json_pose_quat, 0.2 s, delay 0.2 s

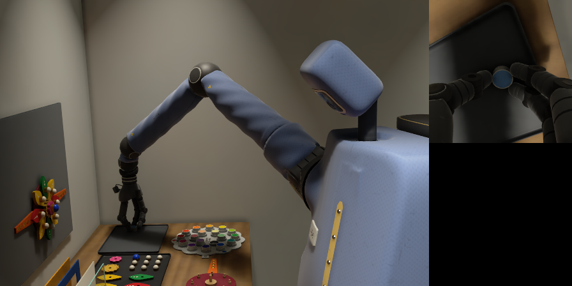R 587 -970 32, 0 -1 -100, -66 -75 0, 23, tips 0 -23 177, 15 22 178, -15 23 178. Base. Camera 522 941 707, -14 -97 -18, -99 15 -4
{"arm": {"position": [0.587, -0.970, 0.032], "rotation": [0.003, 0.936, -0.353, 0.003], "gripper": 0.023, "thumb": [0.000, -0.023, 0.177], "index": [0.015, 0.022, 0.178], "middle": [-0.015, 0.023, 0.178]}, "base": [0.000, 0.000, 0.000]}

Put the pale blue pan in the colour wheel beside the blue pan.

{"arm": {"gripper": 0.005, "thumb": [0.000, -0.014, 0.174], "index": [0.015, 0.016, 0.177], "middle": [-0.015, 0.017, 0.176]}}
